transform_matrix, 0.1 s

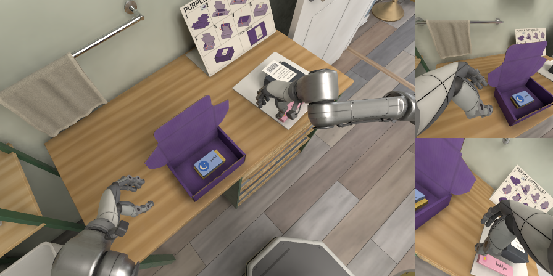R 615 -251 938, 0 1 -100, 100 5 0, 53, tips 13 17 134, 25 86 135, 7 85 135, -11 86 131. L 623 233 1004, -4 -57 -82, -100 7 0, 49, tips 13 -18 134, 25 -83 135, 7 -84 135, -11 -85 132. Base. Camera 365 144 1627, 40 -21 -89, -62 -78 -9
right matrix: -0.047 0.999 -0.001 0.615 0.999 0.047 0.006 -0.251 0.006 -0.001 -1.000 0.938; gripper: 0.053; thumb: 0.013 0.017 0.134; index: 0.025 0.086 0.135; middle: 0.007 0.085 0.135; ring: -0.011 0.086 0.131
left matrix: -0.056 -0.998 -0.039 0.623 -0.817 0.068 -0.572 0.233 0.574 0.000 -0.819 1.004; gripper: 0.049; thumb: 0.013 -0.018 0.134; index: 0.025 -0.083 0.135; middle: 0.007 -0.084 0.135; ring: -0.011 -0.085 0.132
base: 0.000 0.000 0.000

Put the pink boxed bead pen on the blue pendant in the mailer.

right matrix: -0.073 0.997 -0.001 0.603 0.997 0.073 -0.003 -0.317 -0.003 -0.001 -1.000 0.935; thumb: 0.013 0.016 0.134; ring: -0.012 0.086 0.131
left matrix: -0.056 -0.998 -0.039 0.623 -0.818 0.068 -0.571 0.233 0.572 0.000 -0.820 1.004; index: 0.025 -0.083 0.136
